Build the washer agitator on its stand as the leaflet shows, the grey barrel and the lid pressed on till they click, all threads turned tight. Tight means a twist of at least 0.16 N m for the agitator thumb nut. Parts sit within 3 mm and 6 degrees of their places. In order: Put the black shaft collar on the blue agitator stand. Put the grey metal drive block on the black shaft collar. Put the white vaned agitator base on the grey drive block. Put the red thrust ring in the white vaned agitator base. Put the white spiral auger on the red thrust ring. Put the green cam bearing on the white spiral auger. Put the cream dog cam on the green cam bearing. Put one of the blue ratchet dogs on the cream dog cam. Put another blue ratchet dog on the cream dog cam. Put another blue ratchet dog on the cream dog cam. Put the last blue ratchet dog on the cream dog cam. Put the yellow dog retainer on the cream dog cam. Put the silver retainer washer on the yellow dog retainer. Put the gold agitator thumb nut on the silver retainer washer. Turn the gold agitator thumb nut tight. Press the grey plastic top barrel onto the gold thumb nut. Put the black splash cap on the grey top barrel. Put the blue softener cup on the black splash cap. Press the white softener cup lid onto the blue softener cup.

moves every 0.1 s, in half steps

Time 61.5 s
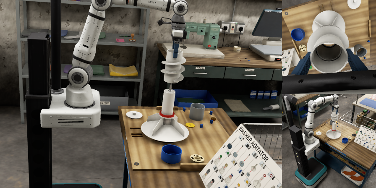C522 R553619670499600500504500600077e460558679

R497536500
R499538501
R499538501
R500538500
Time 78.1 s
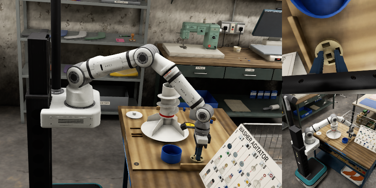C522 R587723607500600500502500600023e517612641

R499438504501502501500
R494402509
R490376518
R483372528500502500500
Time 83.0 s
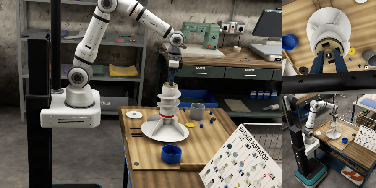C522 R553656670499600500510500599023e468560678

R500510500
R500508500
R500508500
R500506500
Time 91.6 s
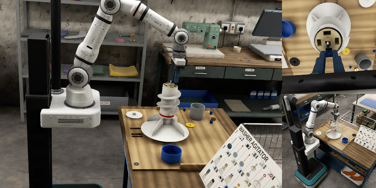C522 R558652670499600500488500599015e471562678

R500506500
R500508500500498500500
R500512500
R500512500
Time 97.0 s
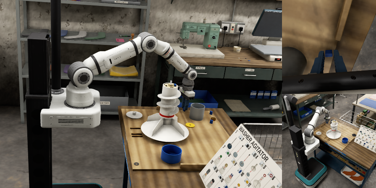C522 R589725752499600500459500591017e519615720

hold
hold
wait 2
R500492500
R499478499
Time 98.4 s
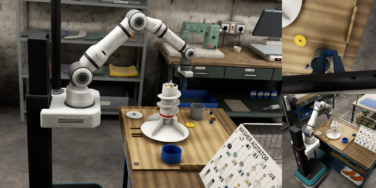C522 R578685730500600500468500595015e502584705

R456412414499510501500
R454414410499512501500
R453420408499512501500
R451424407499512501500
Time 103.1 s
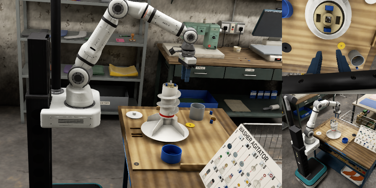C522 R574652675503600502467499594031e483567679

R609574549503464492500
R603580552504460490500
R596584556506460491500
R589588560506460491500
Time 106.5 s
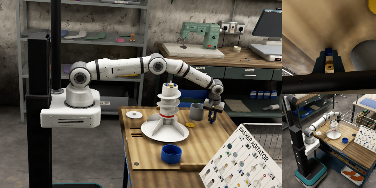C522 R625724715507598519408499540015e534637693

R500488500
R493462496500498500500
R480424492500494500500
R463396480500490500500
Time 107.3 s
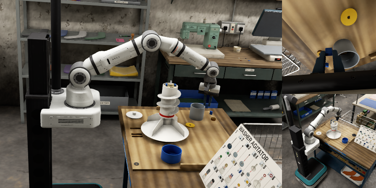C522 R611695707506598520404500528015e521603689

R414410454500478503500
R412412452499478501500
R409414452499478501500
R408416451500478500500
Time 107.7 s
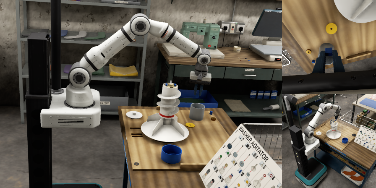C522 R593677698503598520401500513015e505583683

R406420450501478501500
R406422450500480503500
R405424448499480501500
R401428447499482501500
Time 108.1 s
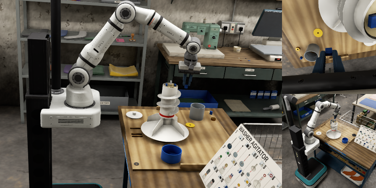C522 R573660687500598521400500499015e487569679

R399432445499484501500
R411450451500486503500
R429474461500490503500
R455494475500494503500
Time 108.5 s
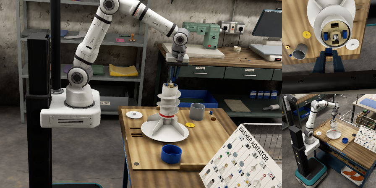C522 R555650678497598521401500489015e470561677

R477504486
R493508496500498500500
R499510499
R499508499
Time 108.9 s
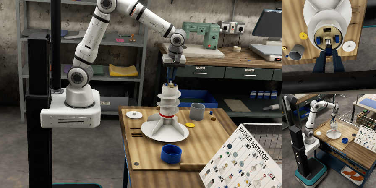C522 R552651676497598521401499488015e468560676

hold
hold
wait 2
R500502500
R501504501500498500500
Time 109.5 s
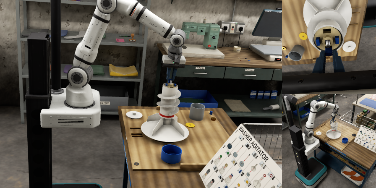C522 R552652676497598521401499488015e468560676

R500508503
R500510503500498500500
R499510501
R500510500
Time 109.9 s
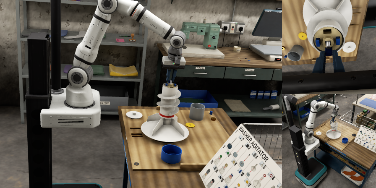C522 R552654676496598521401499486015e469561676

R500510500
R500498500
hold
hold
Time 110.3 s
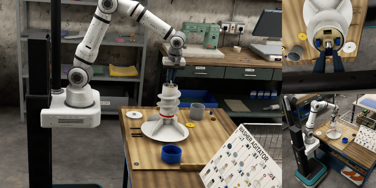C522 R552654676496598521401499486015e469561676

hold
hold
hold
R500496500
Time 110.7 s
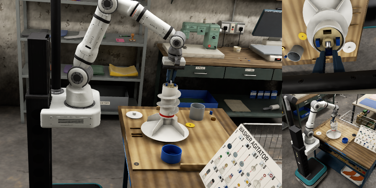C522 R552654676496598521401499486015e469561676

R500494500
hold
hold
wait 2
R500500500
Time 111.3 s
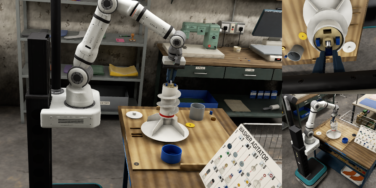C522 R552653676496598521401499486015e469561676

R500502500499502501500
R500506500
R500508500
R500510500
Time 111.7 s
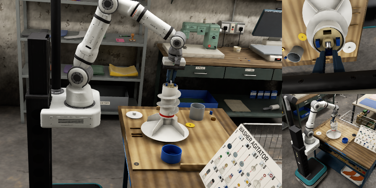C522 R552655676496598520401498487015e469561676

R500510500
R500510500
R500510500
hold
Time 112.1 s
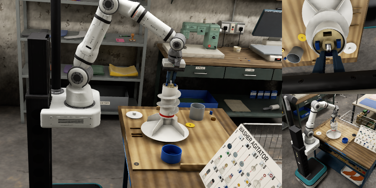C522 R552657676496598520401499487015e470561676

R499504501
hold
hold
R500502500500500500510
R500502500500500500507
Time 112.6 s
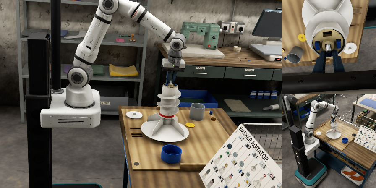C522 R552657676496598520401499487015e470561676

hold
hold
R500496500
R500488500
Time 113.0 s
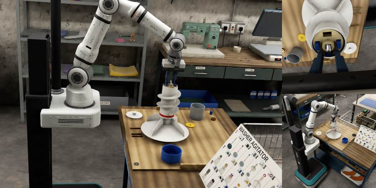C522 R552657676496598520401499487025e470561676

R503470503
R506452506500502500500
R521456521501506501509
R545484542503512500500
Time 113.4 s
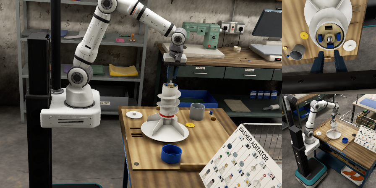C522 R553649678497598520401499489022e469561677

R568520562503516500500
R581546572506522500500
R584560577506526500500
R585568576507530499500
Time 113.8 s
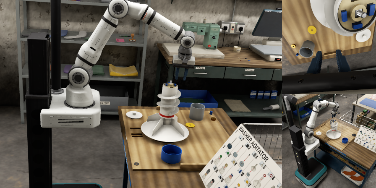C522 R569657692499597524400498504031e483567680

R585572576507532499500
R585572576508532497500
R585572576508534497500
R584572575507536496500
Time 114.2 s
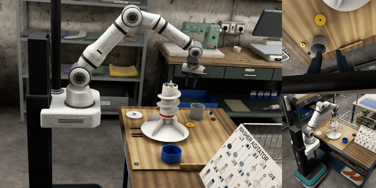C522 R587671708506596528404498527031e499577686

R584574575507536496500
R584574575507536496500
R585574573507536496500
R587572572507534493500
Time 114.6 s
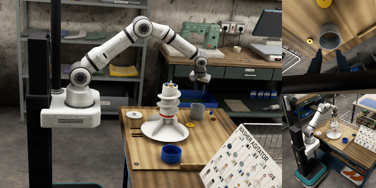C522 R604687724515594529413498550031e512591693

R587572572507532493500
R584574572506530494500
R582578570504528496500
R580582567503526494500
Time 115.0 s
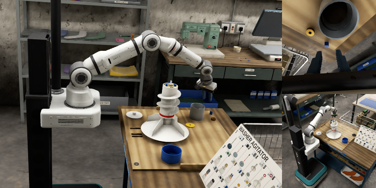C522 R621702739524593528426499567031e524612702

R565576553503520494500
R541560535503512494500
R521540515503508497500
R509522506
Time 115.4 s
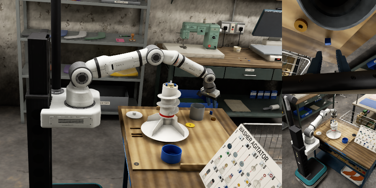C522 R631715747529592527434499575031e529630708

R503512500
hold
hold
R500500500
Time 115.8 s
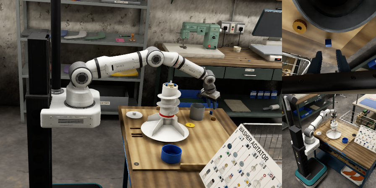C522 R631717747529592527434499575031e530632708

hold
R500502500
R500508500
R500516500
R500526500499498499500
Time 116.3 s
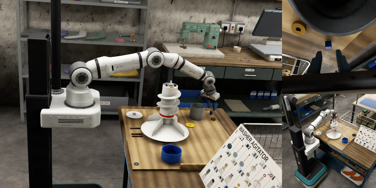C522 R631719747529592527434499575031e530633708

R500526500
R499522501
R499514501
R500510500
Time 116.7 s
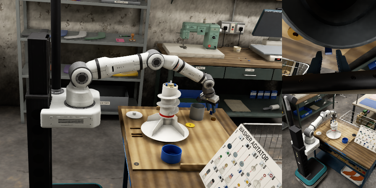C522 R631724747530592527433500575031e530636708

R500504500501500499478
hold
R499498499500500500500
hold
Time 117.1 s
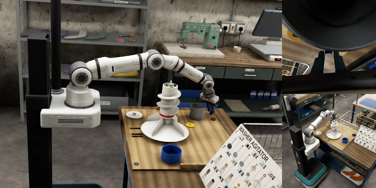C522 R631724747530592527433500574017e530636708

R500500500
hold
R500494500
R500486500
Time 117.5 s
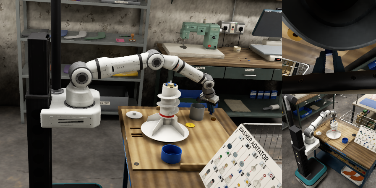C522 R631723747530592527433500575015e530636708

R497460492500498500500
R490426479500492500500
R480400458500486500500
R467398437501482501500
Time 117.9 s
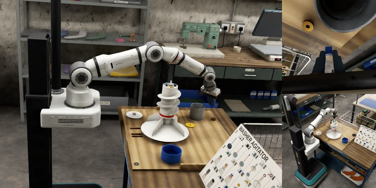C522 R629708741528591529428500570016e528624705

R457406421501478501500
R450412414499476501500
R444416411499474501500
R439422411499470501500
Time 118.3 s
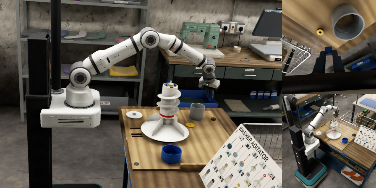C522 R618690723523591534417500556015e521603694

R434426410500470500500
R430428411500468500500
R426428413500468503500
R425432414500468503500
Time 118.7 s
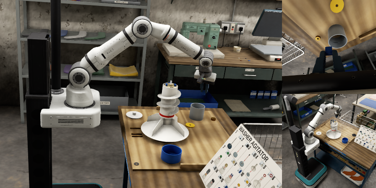C522 R604675705514591538407499536015e510588683

R422434414499468501500
R418434416499468501500
R413436417499468501500
R411438420500468500500
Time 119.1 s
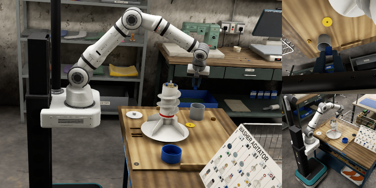C522 R586661688506591540401500514015e498577675

R406442421501470501500
R402444423500474503500
R399450426499476501500
R396458431499478501500
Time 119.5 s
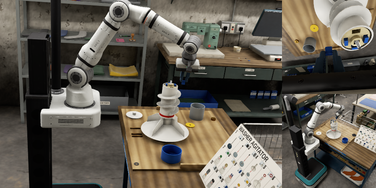C522 R566650672498591541400500496015e483568670

R408476442499482501500
R432496458499488501500
R460510478499492501500
R484512490
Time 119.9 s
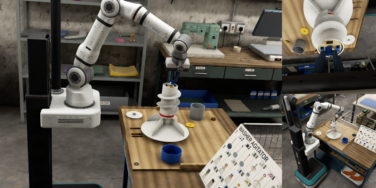C522 R553649665495591540401500488015e474563669

R496510496
R499508499
R497506500
hold
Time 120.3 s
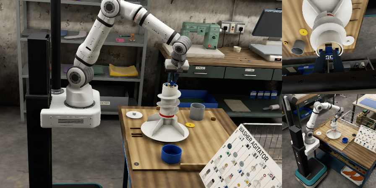C522 R553651665494591540401499488015e474563668

R500500500
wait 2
R500500500
R500502500
R500506500
R501508501501500501500
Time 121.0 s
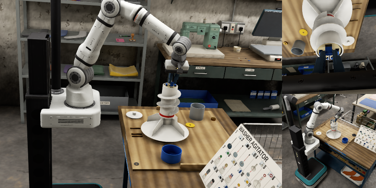C522 R553652665494591540401499488015e474563668

R501510501
R500510500
R499512499
R500512500
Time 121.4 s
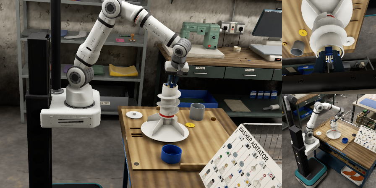C522 R553654665494591541401499488015e475564668

R500512500
R500510500
R500508500
R500506500
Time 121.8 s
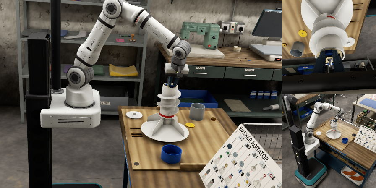C522 R553656665494591541401499488015e476564668

hold
R500500500
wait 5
R500500500500500500510
R500500500500500500507
hold
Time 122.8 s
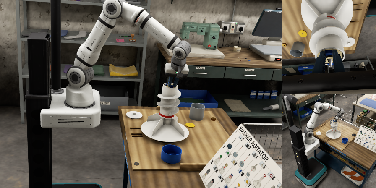C522 R553656665494591541401499488021e476565668

hold
R500498500
R500492500
R499480501
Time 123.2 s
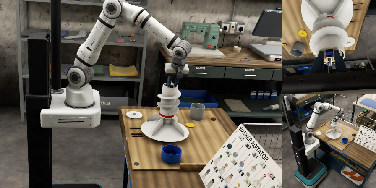C522 R553655665494591541401499488022e476564668

R500458511497504500500
R504438527493508499540
R517446556489516497540
R532472588484524499540
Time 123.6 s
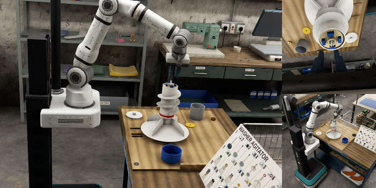C522 R556645673498594535400499496027e471562672

R549516599482530502540
R560554593477536503537
R565584576476538504500
R565598562476540504500
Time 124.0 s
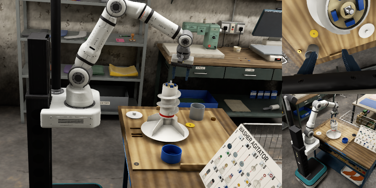C522 R568657691502598519402498522063e478564680

R564608549477538506500
R561612538479536507500
R558618529482532507500
R554620522483528506500
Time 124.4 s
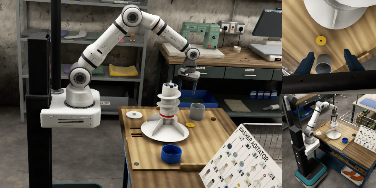C522 R580681699500600503411498545068e496576687

R550622518489518503500
R547624515496510501500
R541628510
R535628507
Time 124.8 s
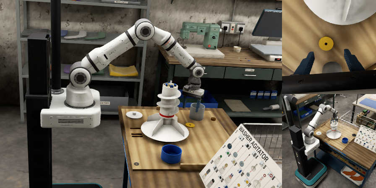C522 R590707702498600500414499551068e513592692

R523606503
R510578501
R503544500
R500522500
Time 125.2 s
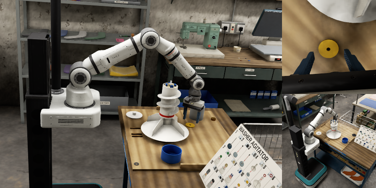C522 R592721703499600500414499551068e521604693

hold
hold
hold
hold
R501506499
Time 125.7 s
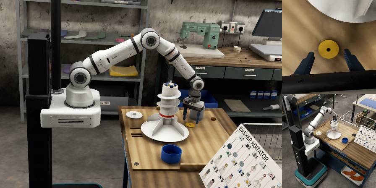C522 R592722702499600500414499551068e521604693

R501512499
R499520499
R499524499
R499522499
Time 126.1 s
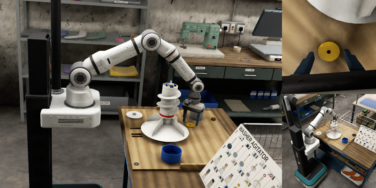C522 R592726702499600500414499551068e523606693

R500518500
R500510500
R500506500500500500476
hold
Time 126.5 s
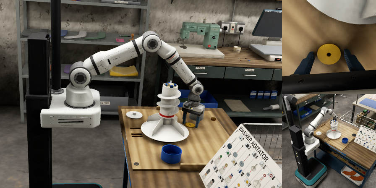C522 R592728702499600500414499551065e523608693

hold
hold
hold
hold
R499498501
